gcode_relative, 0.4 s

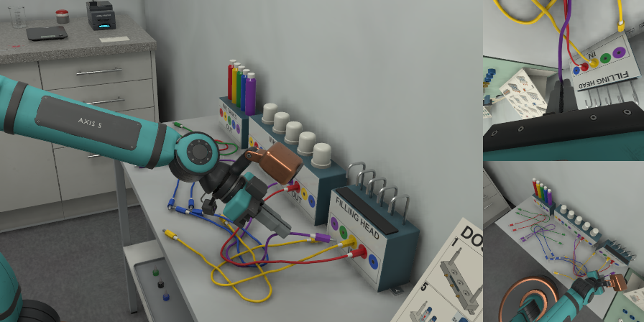R 588 -163 136, 69 -41 -60, 51 86 0, 3. Camera 240 -906 710, 29 84 -46, 95 -32 2

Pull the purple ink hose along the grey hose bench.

G91 G1 X18.3 Y-30.0 Z-26.1 A1.8 B2.5 C-14.4 S0.3
